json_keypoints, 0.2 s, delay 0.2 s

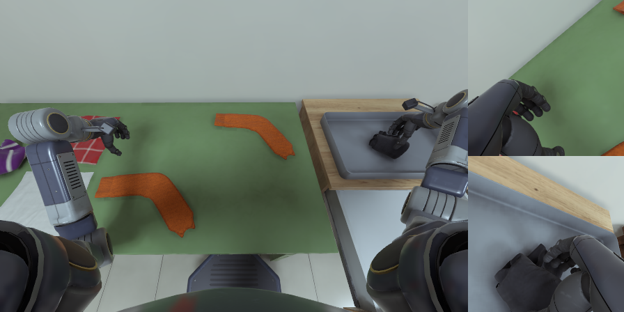R 538 -606 883, -14 6 -99, 91 -37 -15, 73, tips 15 3 124, 21 91 125, 4 91 125, -12 91 122, -27 89 109. L 474 374 933, 0 0 -100, -100 0 0, 53, tips 15 -13 125, 21 -81 126, 4 -81 125, -13 -81 122, -27 -83 109. Base. Head 0 56. Camera 104 -1 1411, 56 0 -83, 0 -100 0
{"right": {"points": [555.1, -612.9, 1001.4, 495.4, -588.3, 890.0, 580.7, -623.1, 875.7], "thumb": [15.0, 2.8, 124.3], "index": [21.1, 90.9, 125.0], "middle": [4.1, 91.0, 125.4], "ring": [-12.3, 91.4, 121.9], "little": [-27.1, 88.9, 109.2]}, "left": {"points": [473.5, 373.5, 1053.0, 437.6, 373.6, 932.9, 510.1, 373.5, 933.1], "thumb": [15.1, -13.2, 124.6], "index": [20.5, -80.8, 125.7], "middle": [4.3, -80.7, 125.3], "ring": [-12.6, -81.0, 121.5], "little": [-27.5, -82.6, 109.4]}, "base": [0.0, 0.0, 0.000], "head": [-0.001, 0.978]}

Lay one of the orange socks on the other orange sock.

{"right": {"points": [543.9, -601.8, 1040.9, 492.4, -582.5, 924.5, 579.4, -614.6, 917.8], "thumb": [15.1, 2.9, 124.3], "index": [21.1, 90.7, 125.0], "middle": [4.1, 91.8, 125.3], "ring": [-12.3, 91.5, 121.9], "little": [-27.8, 92.3, 107.6]}, "left": {"points": [473.4, 373.6, 1052.9, 437.5, 373.7, 932.8, 510.3, 373.6, 933.1], "thumb": [15.1, -12.9, 124.7], "index": [21.0, -80.5, 125.4], "middle": [4.4, -80.9, 125.4], "ring": [-12.6, -81.2, 121.6], "little": [-27.4, -82.8, 109.4]}, "base": [-0.1, 0.0, 0.000]}
